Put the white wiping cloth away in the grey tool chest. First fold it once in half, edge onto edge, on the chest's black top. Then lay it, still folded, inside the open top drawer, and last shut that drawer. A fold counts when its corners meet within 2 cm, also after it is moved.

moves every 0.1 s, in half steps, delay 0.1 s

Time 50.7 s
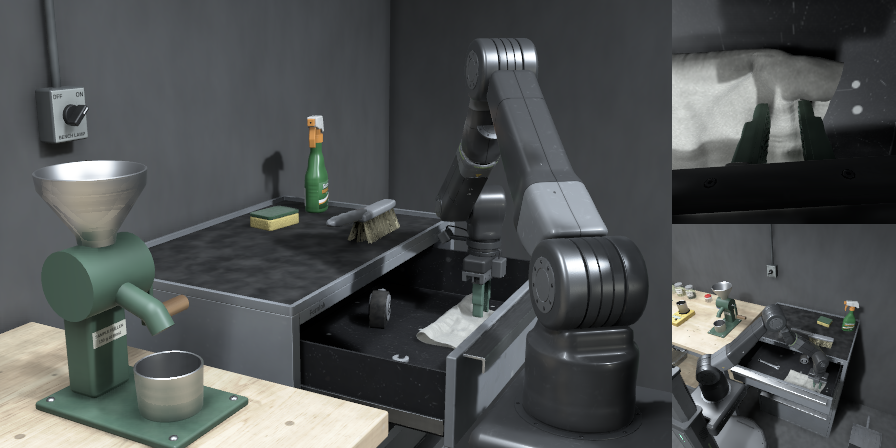C514 R573649645500600500549500587025e566520585

R503504505500500500504
R503504505
R504504503
R504504501
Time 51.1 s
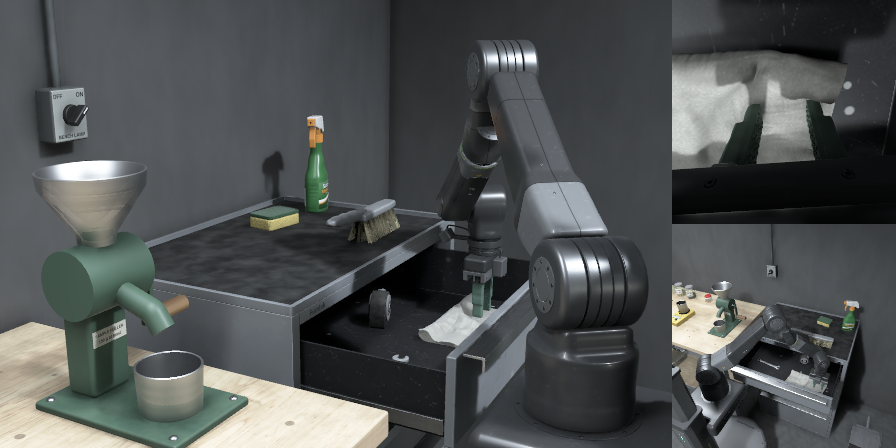C514 R574649647500600500549500587037e567520585

R502502500
R500486498
R503466496
R512446492
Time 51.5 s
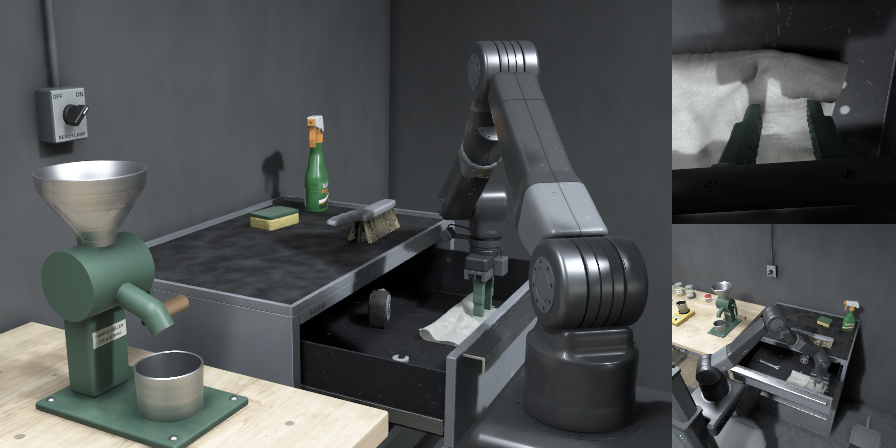C514 R574648647500600500549500587038e567520585

R520436487
R523442486
R520456489
R511476494
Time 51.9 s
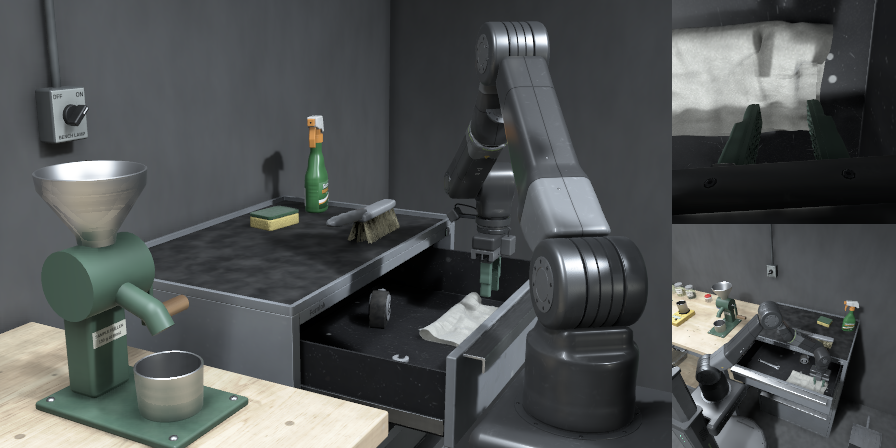C514 R578635645500600500549500587038e570511578

hold
hold
hold
hold
R499498496
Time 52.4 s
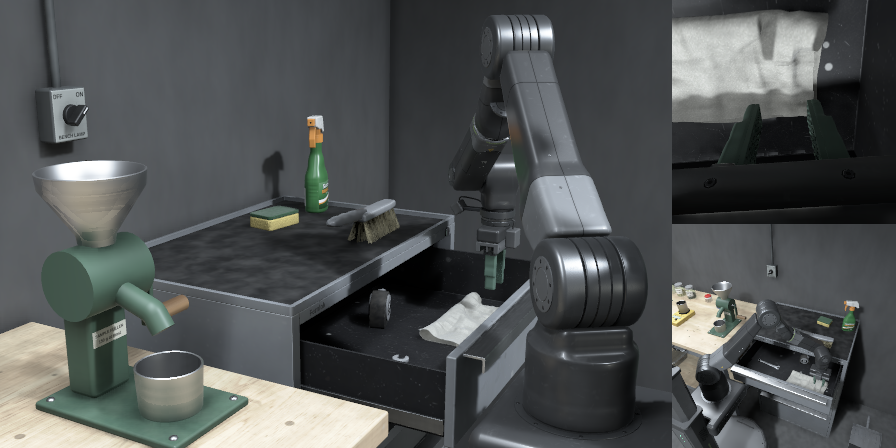C514 R579633645500600500549500587038e571510578

hold
hold
R500500498
hold
hold
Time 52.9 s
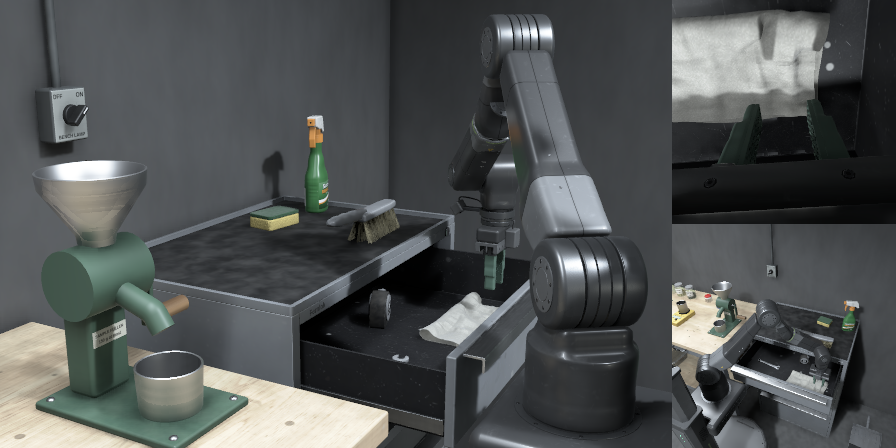C514 R579633645500600500549500587038e571510578

R509510506500500500462
R518524513
R522534516
R522534514
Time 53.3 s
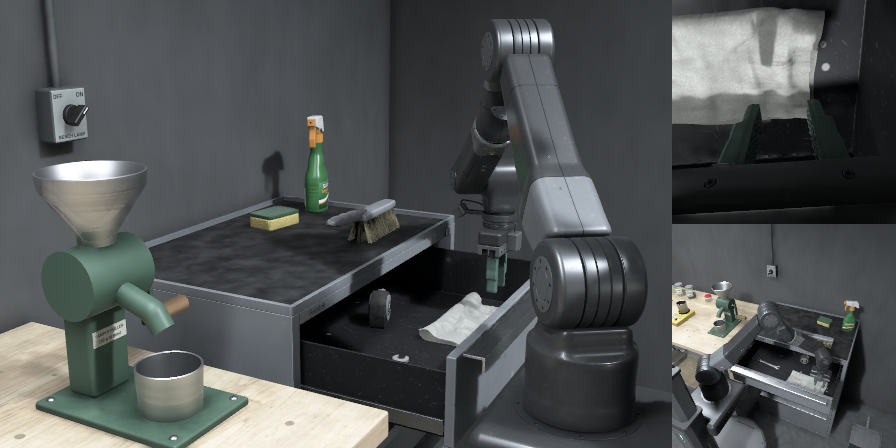C514 R581636646500600500549500587032e571513580

R519532507
R514532498
R511530494
R510528491
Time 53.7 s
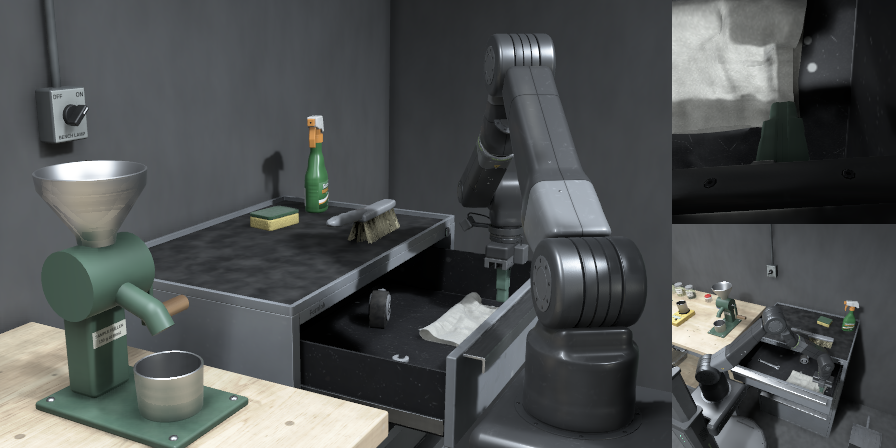C514 R585644648500600500549500587000e573518584

R507522493
R505516497
R500508498
R501504496
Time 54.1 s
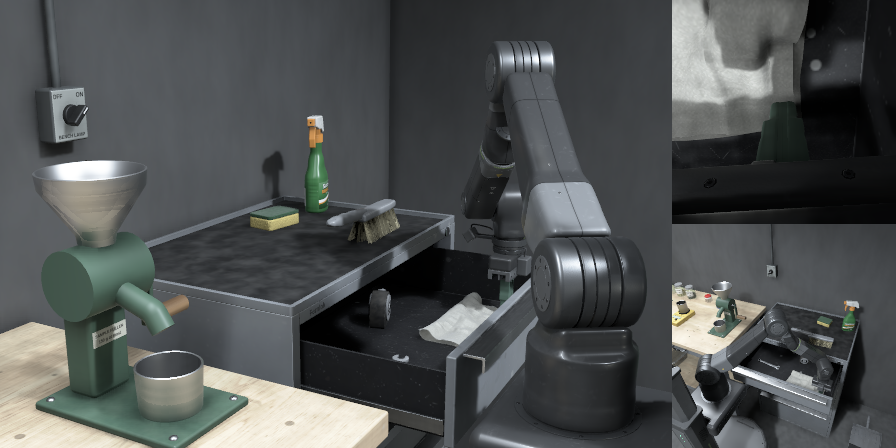C514 R586649648500600500549500587000e574521586

hold
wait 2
R501486496
R501466496
R499444496
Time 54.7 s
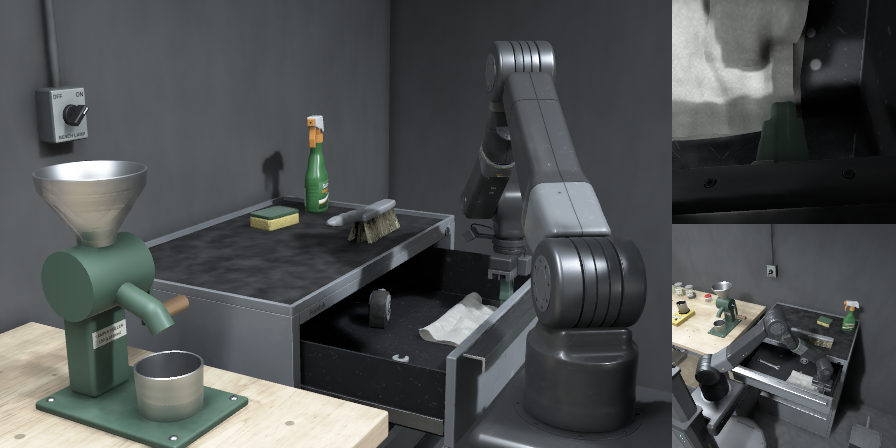C514 R586648647500600500549500587000e574520586

R497432493500500500540
R493428483500500500540
R489428470500500500540
R481428454500500500540
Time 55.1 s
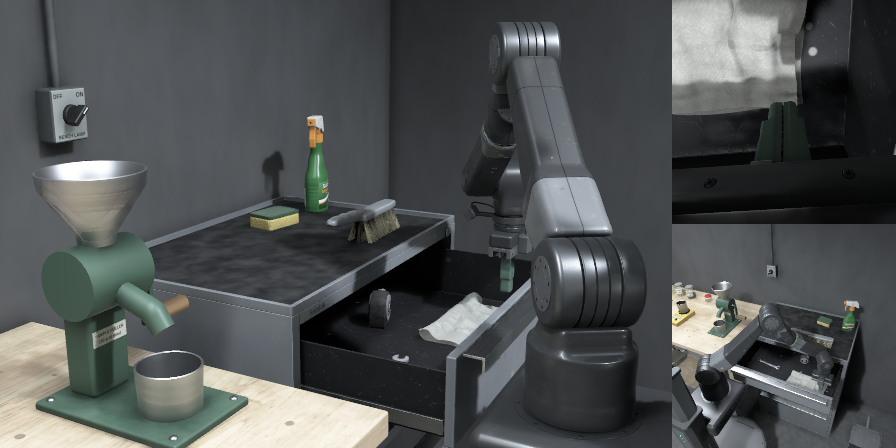C514 R586634646500600500549500587010e574512579

R477426443500500500540
R474426439500500500540
R474426437500500500540
R474428437
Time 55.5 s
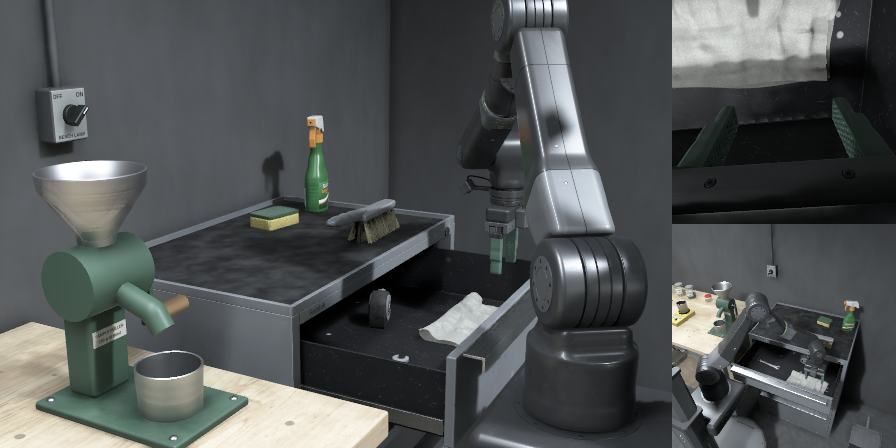C514 R581619635500600501549500587089e572498565

R474428439
R475430441498500500500
R477436445
R483450457
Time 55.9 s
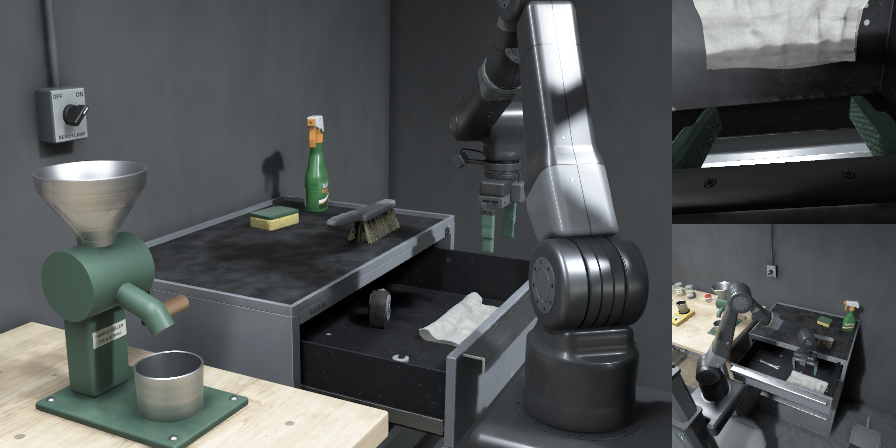C514 R575603622500600500549500587110e571487548

R487466469
R495482483
hold
hold
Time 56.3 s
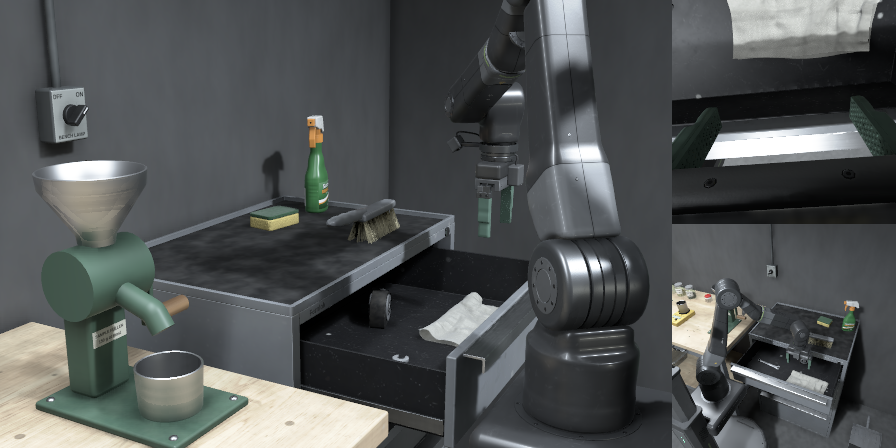C514 R573595615500600500549500587110e571483539

hold
R501508508500516500460
R505516519500534500460
R511528532500554500460
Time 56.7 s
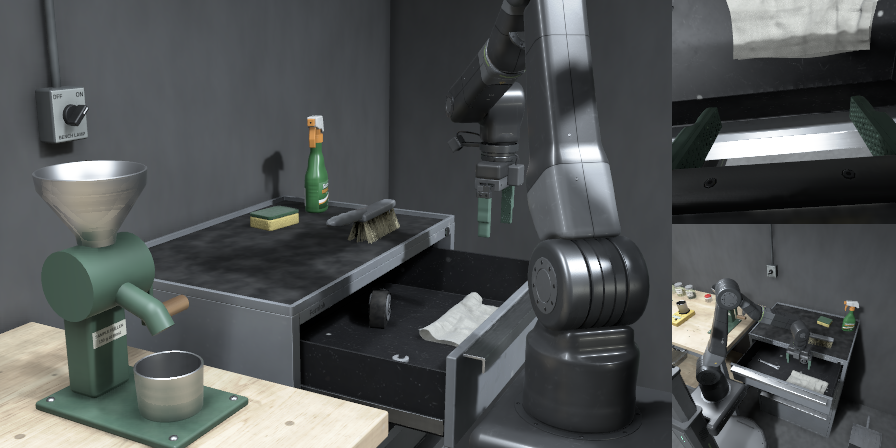C514 R573596616500600500553500585110e571483540

R513536541502568500500
R515542545502576500460
R515542545500578500460
R514542547500580500460
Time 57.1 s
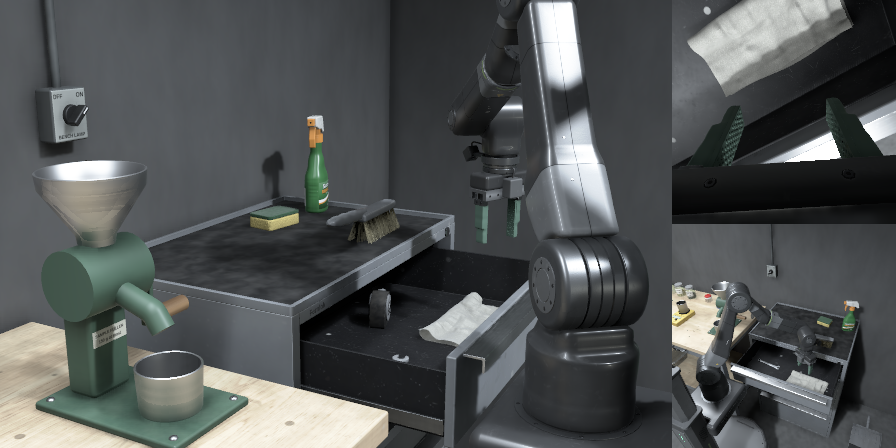C514 R576604624500600500586500550070e571489551

R514542547500580498460
R515542545500580498460
R515544543502580500464
R515548541502572500500
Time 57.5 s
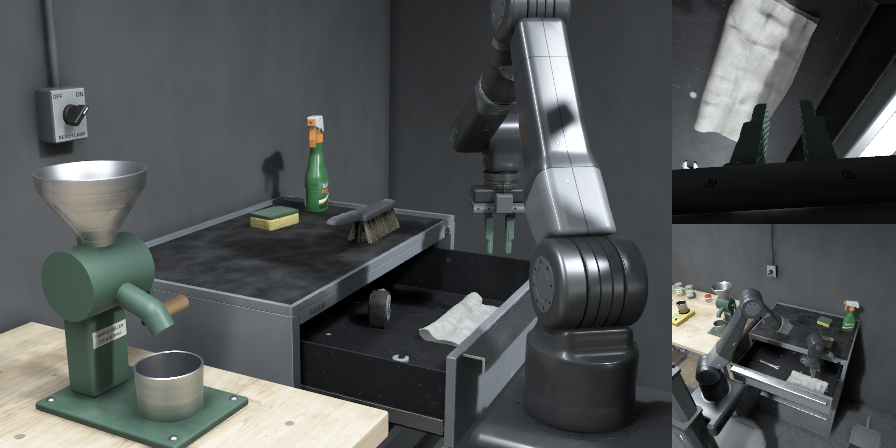C514 R579613635501600499600499492018e571497563

R514552537500560500500
R511562532500534500500
R511570530502512500500
R510572524
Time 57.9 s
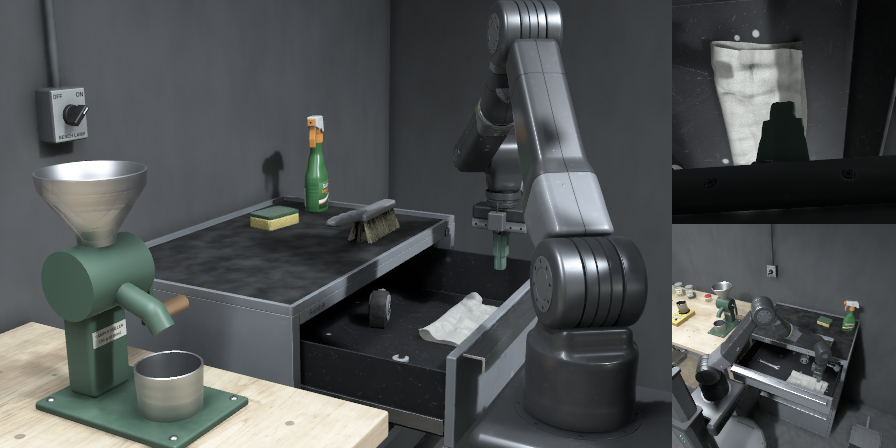C514 R582625644500600499587499451000e572506574

R509568518
R509556508
R508544499
R509538495
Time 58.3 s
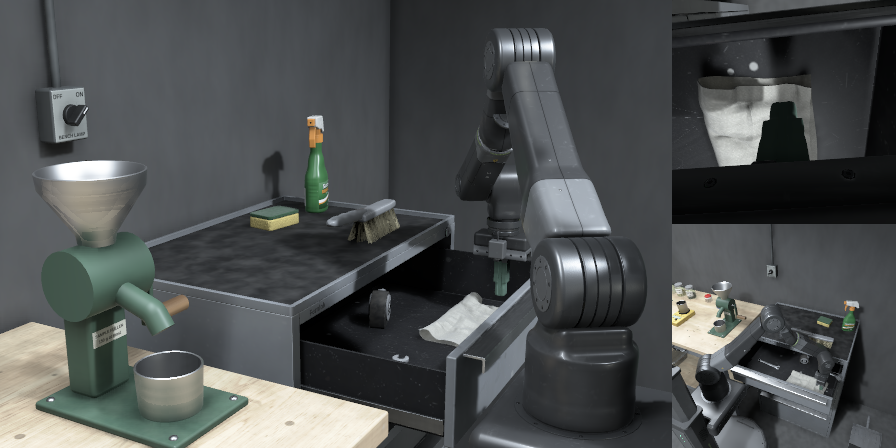C514 R584641648500600499587500450000e573518584

R509534493
R505528495
R503518496500500500510
R500508498500500500508
